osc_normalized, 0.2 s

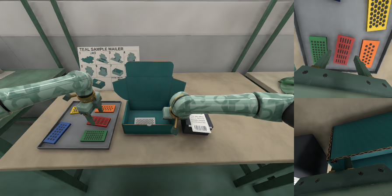R 554 -127 823, 41 0 -91, 1 100 0, 9. L 548 258 852, 0 0 -100, 99 -16 0, 71. Base. Head 0 41. Camera 193 0 1282, 76 0 -65, 0 -100 0

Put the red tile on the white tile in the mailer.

[0.000, 0.000, 0.000, 0.000, 0.000, 0.000, 1.00, -0.004, -0.002, -0.132, 0.000, 0.000, 0.000, -0.30, 0.000, 0.000, 0.000, 0.000, 0.000]
